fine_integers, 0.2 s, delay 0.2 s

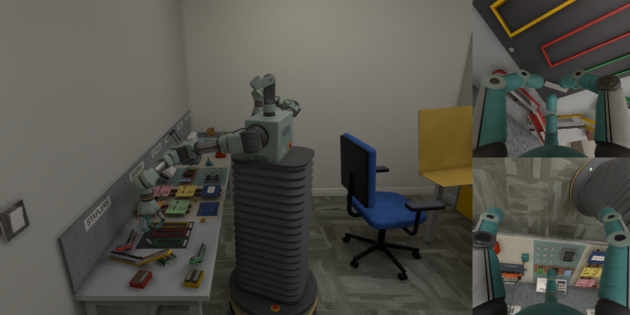R 241 -422 312, 0 0 -100, 0 100 0, 142, tips 0 -82 147, 71 41 147, -71 41 147. L 406 545 53, 0 0 -100, -88 -47 0, 26, tips 0 21 133, 18 -10 133, -18 -10 133. Base. Camera -468 1457 799, 40 -85 -33, -91 -42 -3
24051,-42244,31229,-4,-31390,-6,14210,0,-8184,14667,7071,4082,14674,-7071,4080,14674,40583,54466,5303,26923,-16189,-90,2563,0,2066,13305,1819,-1020,13284,-1830,-1017,13261,0,0,0

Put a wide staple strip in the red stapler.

24054,-42212,31230,-6,-31384,14,14210,0,-8180,14669,7068,4080,14675,-7068,4079,14675,39831,58385,2677,30653,-6965,61,2523,0,2058,13305,1778,-998,13286,-1843,-1016,13254,5,-9,-1
